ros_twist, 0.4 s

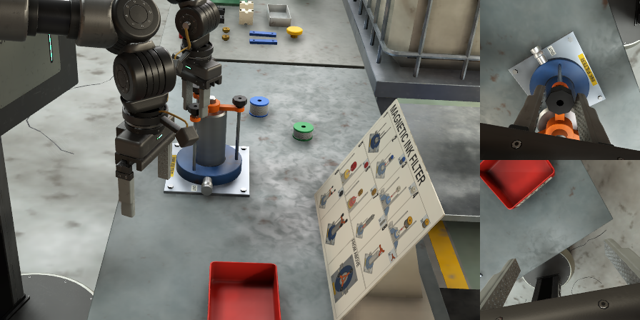R 563 -266 283, 0 0 -100, 0 -100 0, 110. L 443 169 200, 0 0 -100, -94 35 0, 39. Base. Camera 1045 -1108 947, -30 79 -53, 92 39 5

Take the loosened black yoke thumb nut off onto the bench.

right_twist: {linear: {x: 0.000, y: 0.000, z: 0.000}, angular: {x: 0.00, y: 0.00, z: 0.00}}
right_gripper: {position: 0.110}
left_twist: {linear: {x: 0.001, y: 0.000, z: 0.002}, angular: {x: 0.00, y: 0.01, z: -2.23}}
left_gripper: {position: 0.039}
cmd_vel: {linear: {x: 0.000, y: 0.000}, angular: {z: 0.000}}
